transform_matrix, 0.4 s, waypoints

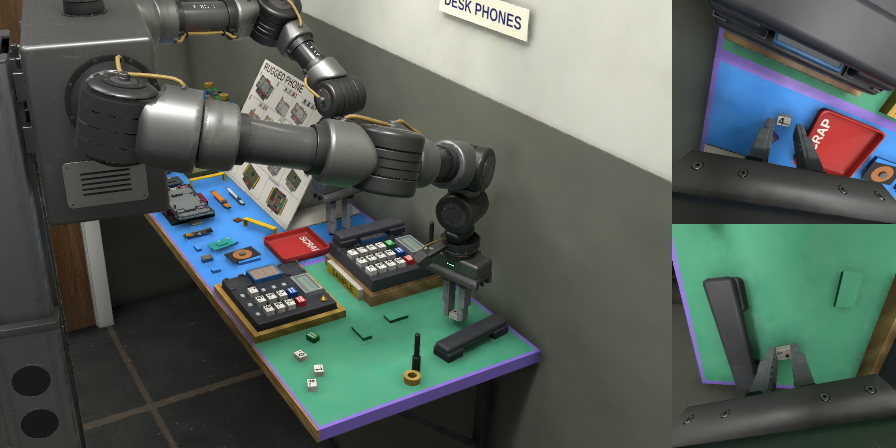R 623 -169 31, 0 0 -100, -48 88 -1, 19. L 519 204 41, 0 0 -100, -94 -34 0, 28. Base. Camera 27 -1367 881, 26 85 -45, 96 -30 0
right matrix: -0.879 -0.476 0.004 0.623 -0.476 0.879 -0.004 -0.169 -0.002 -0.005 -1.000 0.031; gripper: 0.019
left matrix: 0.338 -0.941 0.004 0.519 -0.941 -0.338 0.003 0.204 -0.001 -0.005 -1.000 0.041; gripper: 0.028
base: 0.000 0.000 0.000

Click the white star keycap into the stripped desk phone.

right matrix: -0.487 -0.873 0.000 0.600 -0.873 0.487 -0.001 -0.158 0.001 0.000 -1.000 0.059; gripper: 0.000
